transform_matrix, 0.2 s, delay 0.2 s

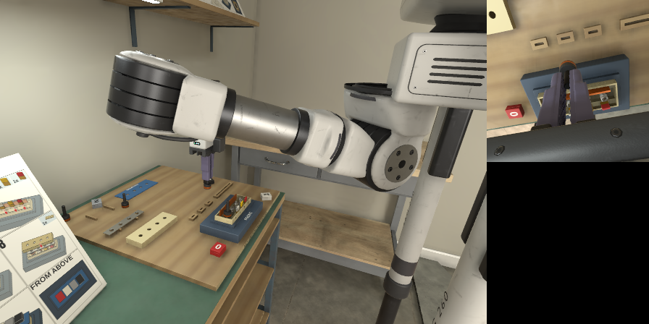R 634 -131 134, 1 0 -100, 2 -100 0, 7. Base. Camera 275 495 450, 35 -87 -36, -92 -39 5
matrix: 1.000 0.019 0.008 0.634 0.019 -1.000 0.003 -0.131 0.008 -0.002 -1.000 0.134; gripper: 0.007
base: 0.000 0.000 0.000

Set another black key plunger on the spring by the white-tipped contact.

matrix: 1.000 0.019 -0.001 0.561 0.019 -1.000 0.003 -0.117 -0.001 -0.003 -1.000 0.134; gripper: 0.006
